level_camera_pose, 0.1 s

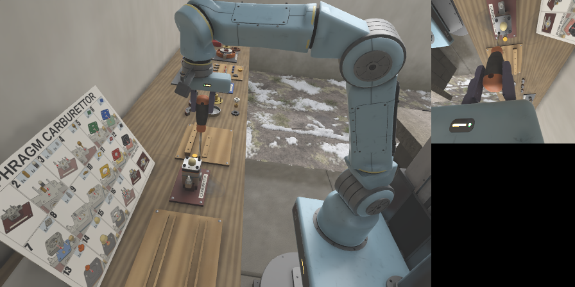R -23 307 553, 0 100 0, -100 0 4, 31. Camera 579, 5 60 80, 100 -8 0
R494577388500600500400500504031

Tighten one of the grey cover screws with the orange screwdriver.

R494577389499600500403499526022
